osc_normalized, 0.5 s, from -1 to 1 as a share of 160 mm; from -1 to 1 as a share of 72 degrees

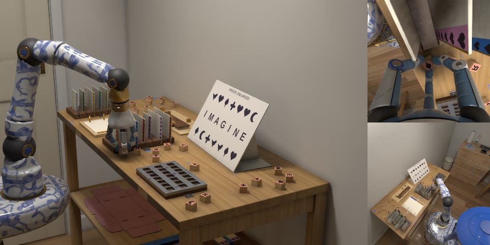R 360 -222 27, 8 10 -99, 68 -73 -2, 21, tips 0 -19 146, 14 8 145, -17 11 146. Base. Camera -281 -1834 679, 45 84 -31, 88 -48 0

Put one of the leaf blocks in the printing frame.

[0.010, -0.572, 0.287, -0.042, 0.002, 0.463, 0.92, 0.000, 0.000, 0.000, -0.011, -0.007, -0.004, 0.012, -0.012, -0.010, 0.000, 0.000, 0.000]
